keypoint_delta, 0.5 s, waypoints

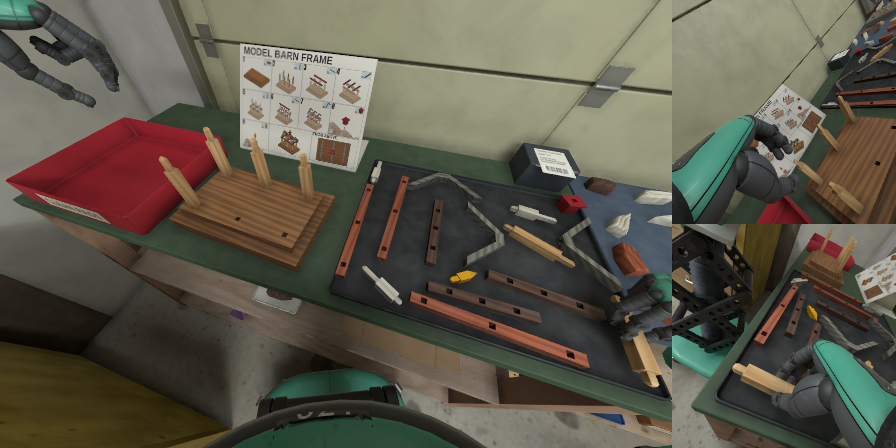R 509 399 87, -9 97 -24, -93 0 36, 15, tips 14 35 126, 21 65 127, 3 65 127, -10 40 66, -21 39 59. L -358 141 367, 28 94 20, -77 34 -54, 27, tips 15 -26 125, 24 -68 125, 6 -68 126, -10 -40 66, -21 -39 60. Base. Camera 443, 1 78 62, 100 -1 0

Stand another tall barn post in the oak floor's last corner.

R418453509492506541515503517t500522492i500490498m501491496r500500499l499500500 L499500500498502497504498502t500500500i500499501m500499500l500500500 B500500500
